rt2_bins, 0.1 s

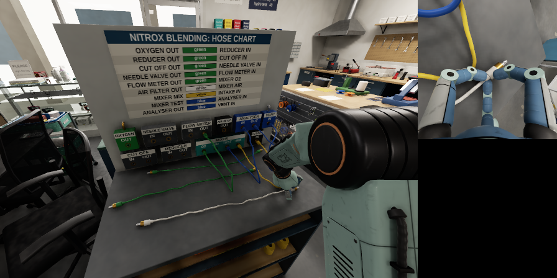R 402 -299 8, 2 -51 -86, -90 -38 20, 12, tips 0 -10 133, 17 10 131, -11 7 133. Base. Head -17 32. Camera 68 184 562, 81 -25 -52, -30 -95 0

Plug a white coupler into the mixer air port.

0 128 129 132 128 128 128 255 128 128 128 128 128 128 128 128 128 128 128 128 128 128
